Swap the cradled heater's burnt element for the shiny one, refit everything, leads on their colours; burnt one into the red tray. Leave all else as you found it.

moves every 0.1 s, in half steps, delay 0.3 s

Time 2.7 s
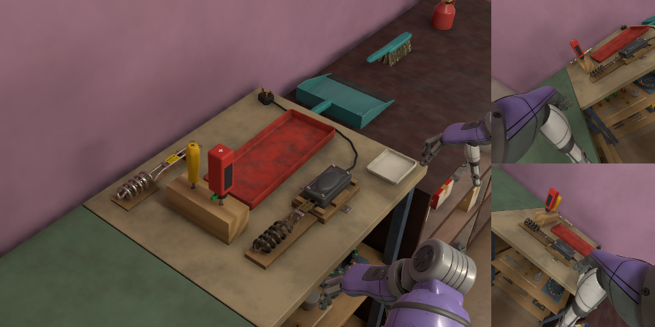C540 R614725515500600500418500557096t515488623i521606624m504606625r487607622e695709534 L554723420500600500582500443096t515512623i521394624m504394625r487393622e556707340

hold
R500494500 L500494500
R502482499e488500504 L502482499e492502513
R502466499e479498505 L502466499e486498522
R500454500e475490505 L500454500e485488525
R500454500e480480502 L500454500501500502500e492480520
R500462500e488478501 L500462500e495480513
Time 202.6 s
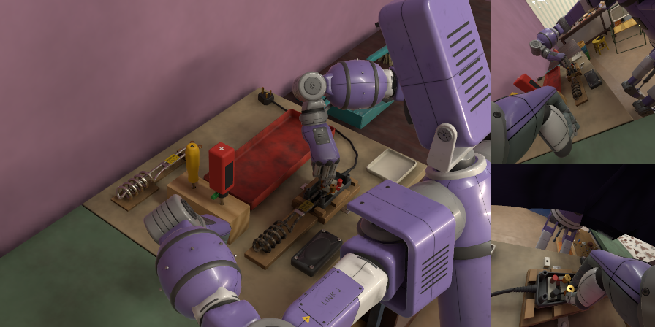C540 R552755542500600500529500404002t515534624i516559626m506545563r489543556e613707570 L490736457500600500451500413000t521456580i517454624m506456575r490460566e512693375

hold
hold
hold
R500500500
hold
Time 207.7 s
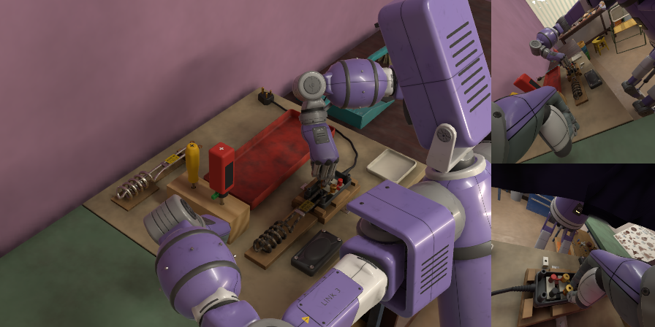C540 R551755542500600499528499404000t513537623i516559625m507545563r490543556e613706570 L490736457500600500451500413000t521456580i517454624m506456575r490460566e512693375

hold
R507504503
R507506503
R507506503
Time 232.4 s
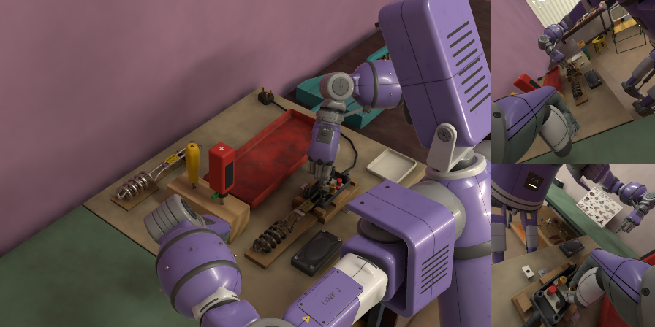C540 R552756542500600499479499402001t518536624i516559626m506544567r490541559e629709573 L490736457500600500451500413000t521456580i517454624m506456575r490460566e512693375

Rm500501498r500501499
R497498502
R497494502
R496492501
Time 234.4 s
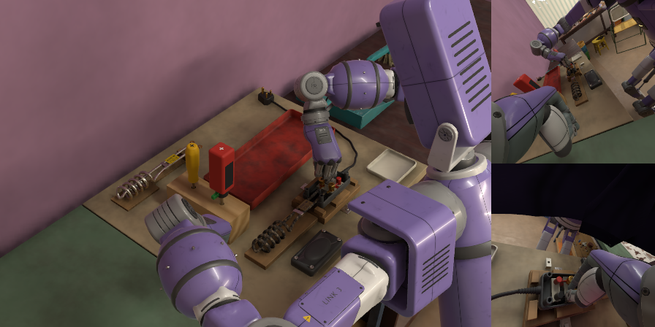C540 R553755542501600499529499404000t516538624i517552624m506545562r490543555e614708570 L491736457500600500451500413000t521456580i517454624m506456575r490460566e512693375

Ri502490496
hold
R500500500500500500500i501491496
Rt499510496
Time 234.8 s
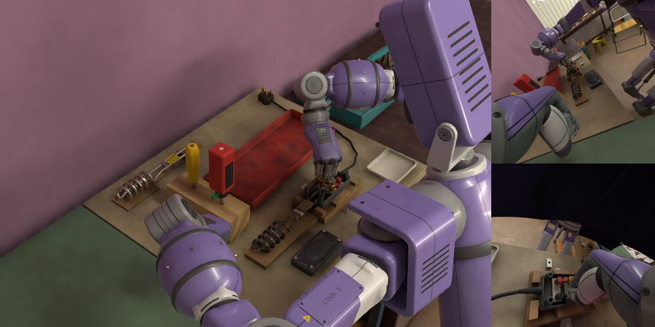C540 R553755543501600499529498404000t517542623i518549623m506545562r490543555e614708570 L491736457500600500451500413000t521456580i517454624m506456575r490460566e512693375

Ri501492496
Rt500509495
Rt500508495i502493496
R500500500500500500500i502494497
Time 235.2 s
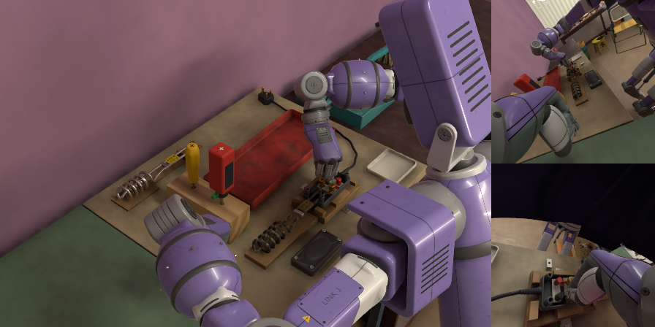C540 R554755543501600498529498404000t517541623i517549623m506545562r490543555e614708570 L490736457500600500451500413000t521456580i517454624m506456575r490460566e512693375

Rt499507496i501495497
Rt499505497i500496498
hold
Rt500504497i501497498m500500501
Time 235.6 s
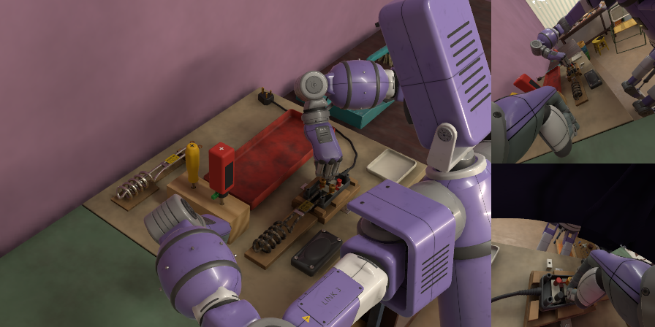C540 R554755543501600498530497405000t516542621i519548623m506545562r490543555e614708570 L490736457500600500451500413000t521456580i517454624m506456575r490460566e512693375

Rt500497499i500504501m500499504r500499503
Rt499488501i498514503m500500507r500498508
Rt499483503i497520504m500499510r500499507
Rt499486503i497516503m500499508r500499506
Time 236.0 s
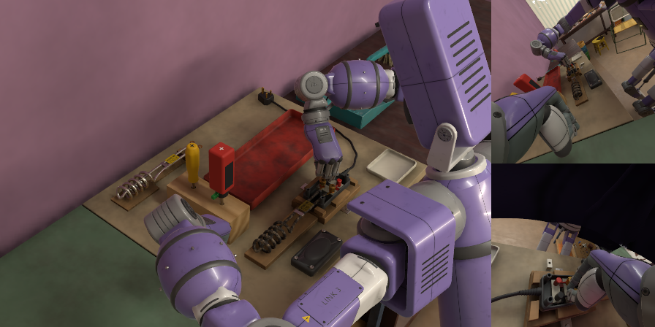C540 R554755543501600498529498404000t515540620i520550623m506545563r490543555e614708570 L490736457500600500451500413000t521456580i517454624m506456575r490460566e512693375

Rt500494502r500499504
Rt500500501i497511501m500500502
Ri497511501
R498502494500506500500t500502500i496512501
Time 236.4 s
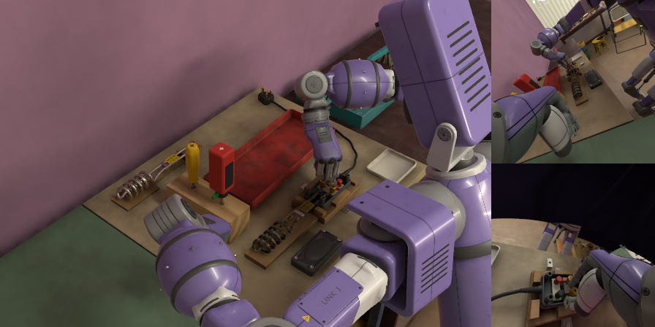C540 R554755543501600498529498404012t514524623i518559625m506543573r490541564e614708570 L490736457500600500451500413000t521456580i517454624m506456575r490460566e512693375

R493504493504520502500t500502500
R490504492504540502500t500502500i495514502
R491504494501564502500i496513502
R497502499500582500500i499503501e572500513
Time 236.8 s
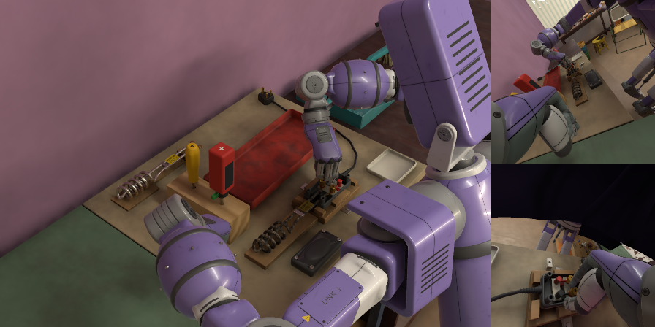C540 R553755543501600499526498403011t514526624i516560624m506543574r490540566e614708570 L490736457500600500451500413000t521456580i517454624m506456575r490460566e512693375

R502500503499590498500t500501501i500496500
R501500502500594500500i501495499
R500500500500592500500i501495499e576486504
R501500502500590500500t501501500
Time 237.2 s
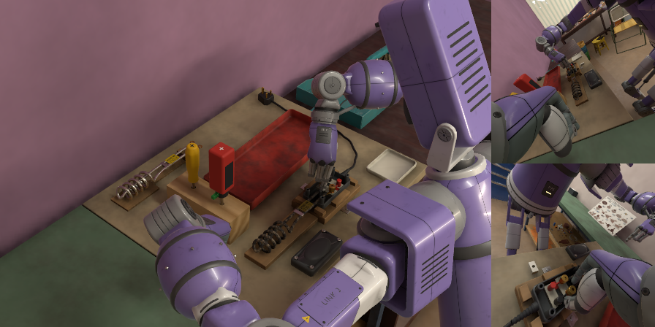C540 R552756542500600500477501403015t515527624i514572627m506543574r490540566e624709573 L490736457500600500451500413000t521456580i517454624m506456575r490460566e512693375

R503502501500590500500
R504502499500590500500t505499500
R507502495499586498500t508498501
R505502494499578498500t512496502
